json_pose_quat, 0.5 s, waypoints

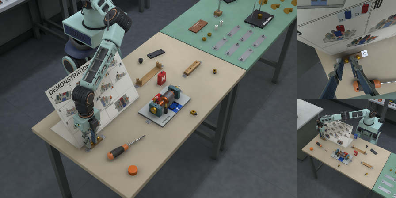R 428 -480 37, 0 0 -100, 4 100 0, 24. Base. Camera 1245 -1118 1301, -44 56 -71, 79 62 0
{"arm": {"position": [0.428, -0.480, 0.037], "rotation": [0.001, 0.022, 1.000, 0.000], "gripper": 0.024}, "base": [0.000, 0.000, 0.000]}

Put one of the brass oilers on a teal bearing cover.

{"arm": {"position": [0.429, -0.480, 0.037], "rotation": [0.002, 0.022, 1.000, -0.001], "gripper": 0.000}, "base": [0.000, 0.001, 0.000]}
